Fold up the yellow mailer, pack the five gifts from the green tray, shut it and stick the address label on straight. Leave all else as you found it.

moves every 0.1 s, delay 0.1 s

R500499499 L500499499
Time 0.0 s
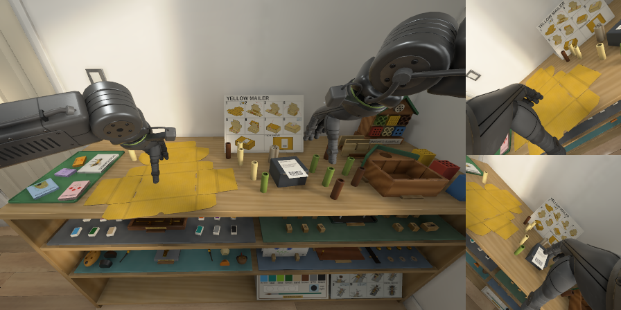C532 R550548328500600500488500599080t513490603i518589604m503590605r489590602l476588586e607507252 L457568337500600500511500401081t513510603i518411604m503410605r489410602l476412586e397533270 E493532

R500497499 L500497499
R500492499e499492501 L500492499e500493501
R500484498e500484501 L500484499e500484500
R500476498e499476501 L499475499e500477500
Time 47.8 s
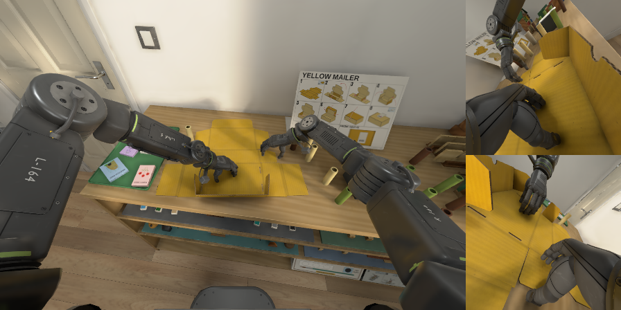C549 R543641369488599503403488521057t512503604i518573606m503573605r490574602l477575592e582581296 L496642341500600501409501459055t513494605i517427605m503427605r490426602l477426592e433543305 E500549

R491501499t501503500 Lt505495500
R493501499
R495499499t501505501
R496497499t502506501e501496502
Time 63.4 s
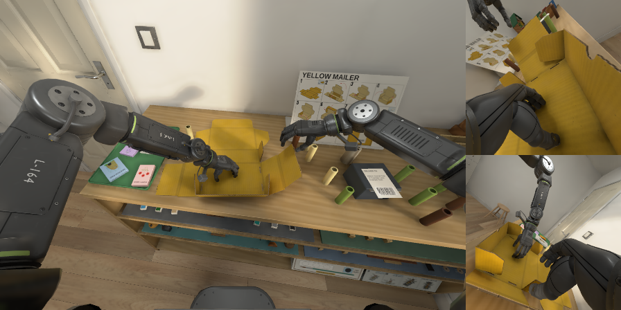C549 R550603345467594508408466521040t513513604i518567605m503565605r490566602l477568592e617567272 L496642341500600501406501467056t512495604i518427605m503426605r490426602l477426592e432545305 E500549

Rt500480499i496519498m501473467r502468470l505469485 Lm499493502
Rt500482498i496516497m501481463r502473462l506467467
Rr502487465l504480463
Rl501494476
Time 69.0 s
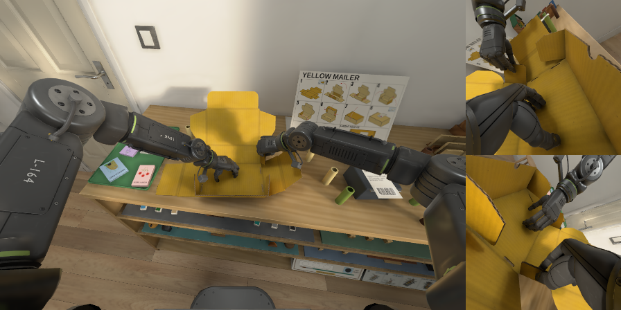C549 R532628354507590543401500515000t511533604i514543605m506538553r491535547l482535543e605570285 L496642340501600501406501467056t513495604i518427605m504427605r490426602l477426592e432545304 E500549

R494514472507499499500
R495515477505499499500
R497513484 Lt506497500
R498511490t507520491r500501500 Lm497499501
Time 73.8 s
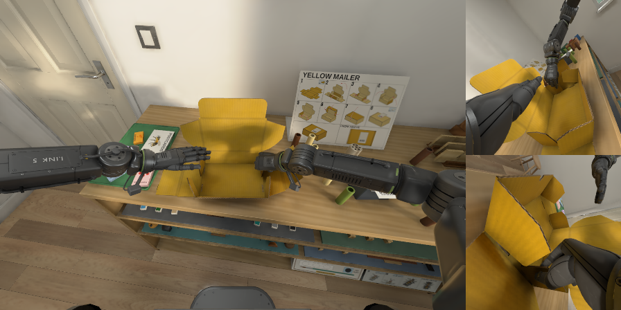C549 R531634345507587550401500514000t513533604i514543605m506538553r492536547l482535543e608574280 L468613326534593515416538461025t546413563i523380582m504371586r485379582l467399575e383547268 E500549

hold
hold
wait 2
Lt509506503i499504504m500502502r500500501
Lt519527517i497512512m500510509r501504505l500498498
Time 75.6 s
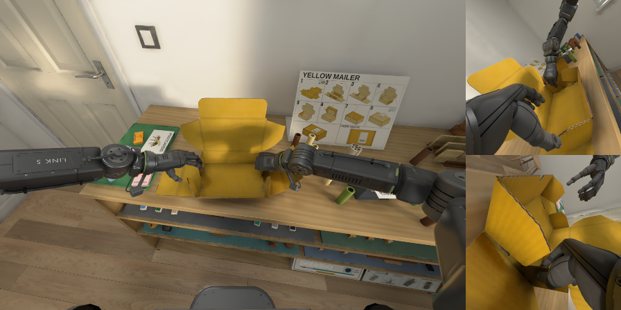C549 R531634345507587550401500514000t513533604i514543605m506538553r492536547l482535543e609574280 L468616326534593516416537460060t513497605i518425605m504424605r489423602l477421590e384549269 E500549

L501516501t500490500i500504500m500502500
L502515501t500498500i500502500
L502514502t500491500i500505500m500503500
L502512502t500503500i500499500m500501500
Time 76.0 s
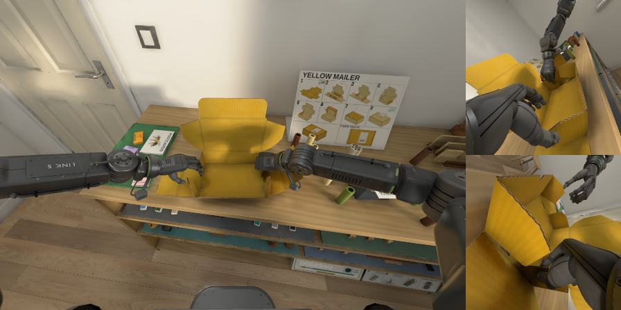C549 R531634345507587550401500514000t513533604i514543605m506538553r492536547l482535543e609574280 L469622327534593516416537461052t513492605i518428605m504426605r489426602l477425591e385554271 E500549

L503510504500502500500
L511505510500508500500
L519501515500515500500
L528497513500519500500
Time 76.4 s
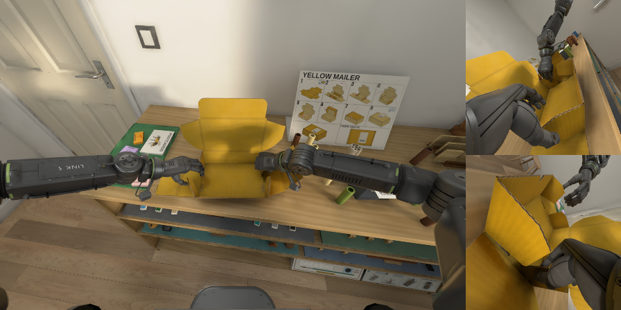C549 R531634345507586550401500514000t513533604i514543605m506538553r492536547l482535543e609574281 L470625329534593515415537463053t513493605i518427605m504427605r489426602l477425591e386557273 E500549

L532495506500520500500
L533496496500518501500
L533498488500515502500
L530501482500510502500
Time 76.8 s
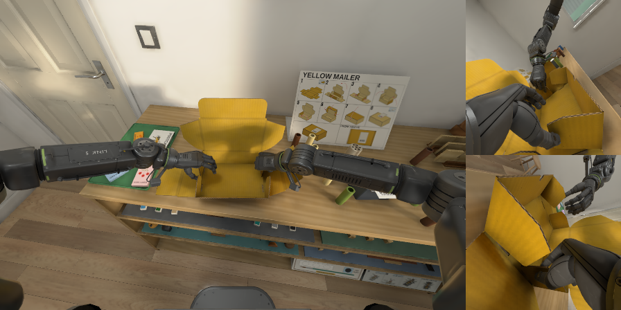C549 R531634345507587550401500514000t513533604i514543605m506538553r492536547l482535543e608574280 L482624331536593505408536486055t513494605i518427605m504427605r489426602l477425591e396559284 E500549

L527503479500506502500
L522506477500503503500
L518507477500501505500
L513508479500500505500
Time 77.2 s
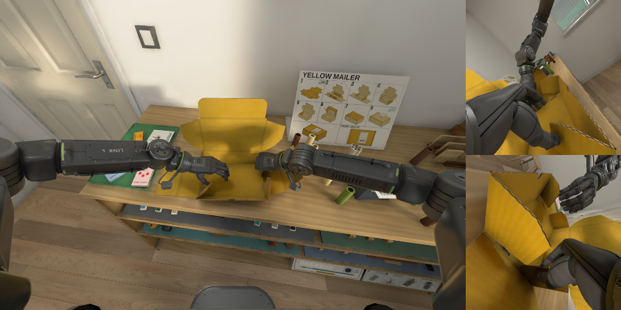C549 R531634345507587550401500514000t513533604i514543605m506538553r492536547l482535543e608574280 L491626323533594503406533493055t512495605i518427605m504427605r489426602l477425591e400556288 E500549

L509507482
L504505488500500502500
L501501495
L496494506500500499500
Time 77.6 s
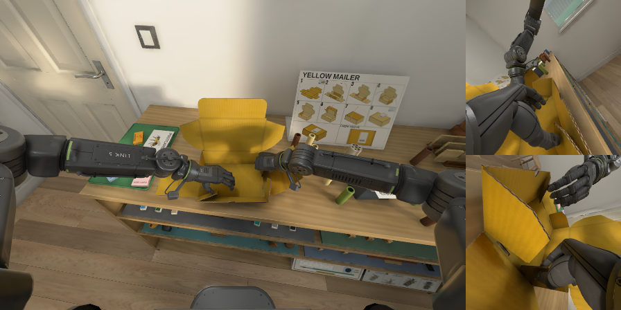C549 R531634345507587550401500514000t513533604i514543605m506538553r492536547l482535543e608574280 L494628318529596503405529494055t512494605i518427605m504427605r489426602l477425591e402553290 E500549

L492486516t502500499
L486480521
L482475521500500499500
L480471516
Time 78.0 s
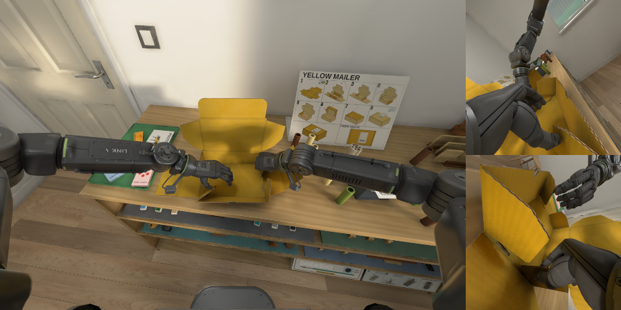C549 R531634345507587550401500514000t513533604i514543605m506538553r492536547l482535543e608574280 L491623323530595503405530493055t513494604i518427605m504427605r489426602l477425591e400552288 E500549

L482471508500499499500t499500501
L493482487500491499500
L506496467500482498500
L514507455500476497500
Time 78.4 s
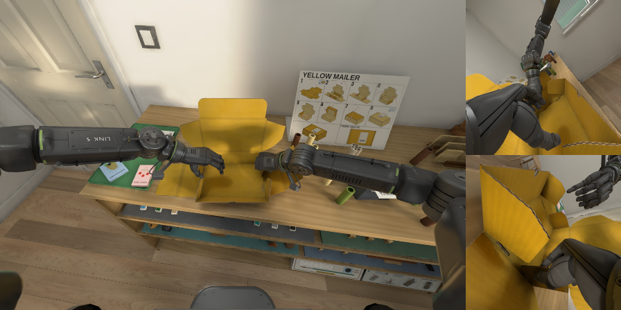C549 R531634345507587550401500514000t513533604i514543605m506538553r492536547l482535543e609574280 L485615326531595504406531491055t513495604i518427605m504427605r489426602l477425591e396548285 E500549

L514513456501473497500
L508522465500473498500
L501529478500474500500e512514513
L498530496500482501500e504529508
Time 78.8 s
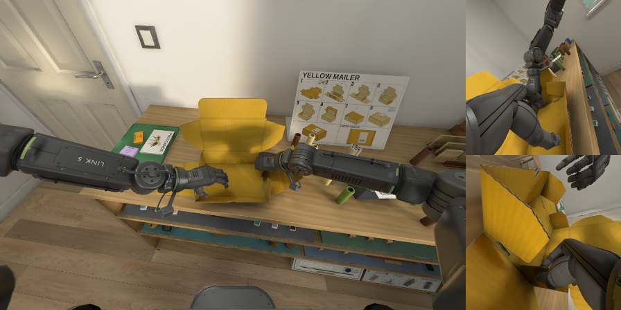C549 R530634345507587550401500514000t513533604i514543605m506538553r492536547l482535543e608574281 L490621311531594515416535458055t512495605i518427605m504427605r489426602l477425591e399541287 E500549

L497524511e499528503
L499510522e498517500
L500497526e499506499
L501490527e499501499
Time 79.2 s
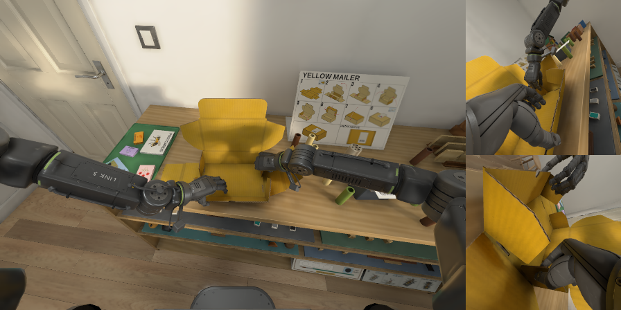C549 R531634345507587550401500514000t513533604i514543605m506538553r492536547l482535543e609574280 L489628314528594518421534449055t513495605i518427605m504427605r489426602l477425591e400549288 E500549

Rt506521490 L500489526e502497501
L500492518e501497501
L500494506e502497501
L501485489500506500500e497488496
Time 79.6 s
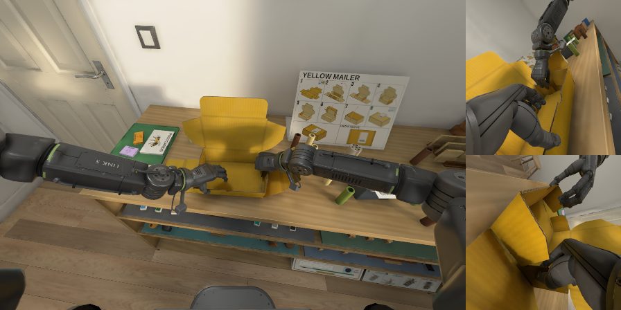C549 R531634345507587550401500514000t513533604i514543605m506538553r492536547l482535543e608574280 L489625323528594518421534449056t513495605i518427605m504427605r489426602l477425591e399548288 E500549

L501476476500510500500e493480491
L501478478500510500500e494481492
L501488487e498492496
Le499499499
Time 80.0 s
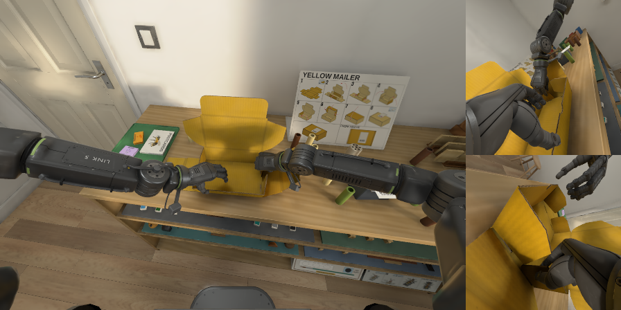C549 R531634345507587550401500514000t513534604i514543605m506538553r492536547l482535543e608574280 L489619317530594516417534456055t512495605i518427605m504427605r489426602l477425591e398542285 E500549

hold
hold
hold
hold
Lt514494501i500492499m499496501
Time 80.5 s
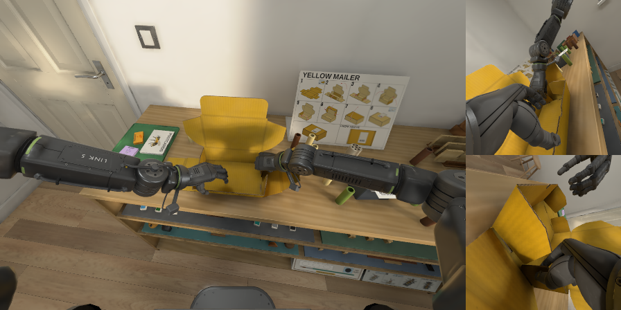C549 R531634345507587550401500514000t513534604i514543605m506538553r492536547l482535543e608574280 L490618316530594515416534457055t512495605i518427605m504427605r489426602l477425591e397542285 E500549

Lt537473495i502477494m499484501r500492500l499498499
Lt546452481i503463485m500465495r498476496l495489495
Lt532438466i504465481m500457487r497460486l492479488
Lt501441462i503476483m501466485r497466484l491476483
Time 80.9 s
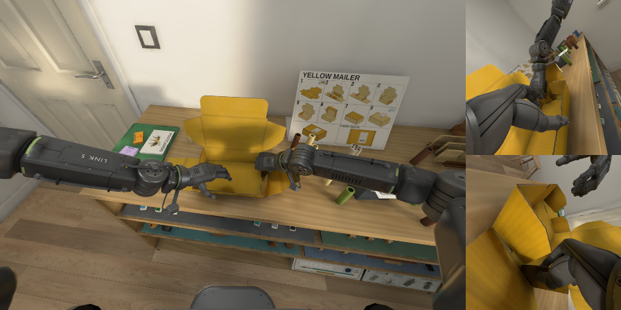C549 R531634345507587550401500514000t513534604i514543605m506538553r492536547l482535543e608574280 L490618316530594515416534457053t547473601i519405600m503411606r489417602l476422590e397542285 E500549

Lt488461473m500481488l494484487
Li501494494m500491492r499492493
Lt495494495m500493493r499495495l499498497
L498500500500501499500t496497499r499496496l499498498
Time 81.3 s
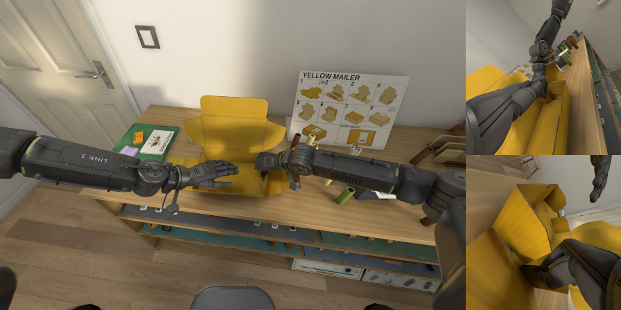C549 R531634345507587550401500514000t513534604i514543605m506538553r492536547l482535543e608574280 L490618316530594515416534457024t550415563i522381582m503375589r486382586l467398574e397542285 E500549

L489502508500507496500r499497497
L478505516499514492500t497499501
L467507522499519491500t499499500l500500499
L462509524498521490500
